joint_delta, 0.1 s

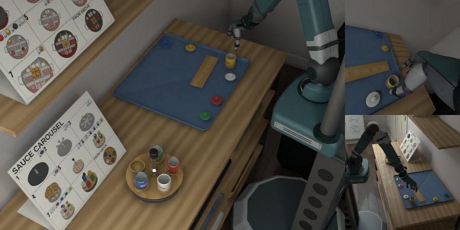R joints 24 26 125 -5 18, 524 -175 154, 4 18 -98, 79 -61 -8, 49, tips 15 3 125, 15 90 125, 7 43 74. Torso joints 666. Base. Camera -294 1330 1473, 42 -55 -73, -79 -61 0

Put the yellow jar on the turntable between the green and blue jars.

R518577480435503500t500499500i500501500m500500500 B500500500
